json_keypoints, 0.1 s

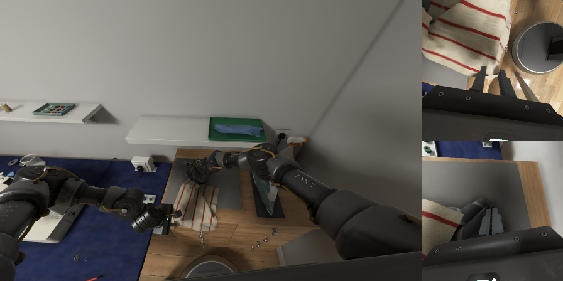R 622 69 893, 44 41 -80, 90 -13 42, 2. L 350 146 909, 21 -29 -93, -95 15 -26, 28. Base. Head -5 45. Camera 130 -7 1644, 70 -6 -71, -9 -100 0
{"right": {"points": [569.9, 19.5, 988.9, 612.5, 70.4, 888.3, 632.0, 67.5, 897.5]}, "left": {"points": [324.9, 180.7, 1021.3, 327.2, 149.1, 903.1, 372.8, 142.1, 915.5]}, "base": [0.0, 0.0, 0.000], "head": [-0.087, 0.787]}

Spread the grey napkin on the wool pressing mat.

{"right": {"points": [570.6, 19.8, 987.8, 612.7, 70.4, 886.9, 633.2, 67.3, 896.5]}, "left": {"points": [325.4, 180.8, 1021.1, 327.7, 149.1, 902.9, 373.2, 142.1, 915.3]}, "base": [0.1, 0.0, 0.000]}
